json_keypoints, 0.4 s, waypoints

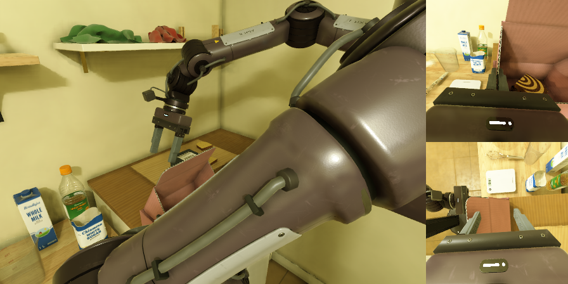R 571 137 1179, -1 41 -91, 100 4 0, 75. L 518 193 1013, 98 1 -22, 0 -100 -2, 2. Base. Camera 72 444 1472, 64 -65 -41, -71 -70 0
{"right": {"points": [572.9, 88.4, 1288.3, 524.0, 135.4, 1178.6, 618.5, 139.3, 1179.0]}, "left": {"points": [400.6, 192.7, 1038.9, 517.7, 182.2, 1012.8, 517.7, 204.4, 1013.2]}, "base": [0.0, 0.0, 0.000]}

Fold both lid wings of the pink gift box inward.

{"right": {"points": [566.1, 87.2, 1284.3, 517.6, 134.4, 1174.5, 612.1, 137.5, 1174.8]}, "left": {"points": [400.5, 193.5, 1038.3, 517.8, 183.8, 1012.8, 517.8, 204.3, 1013.2]}, "base": [0.0, -0.2, 0.000]}
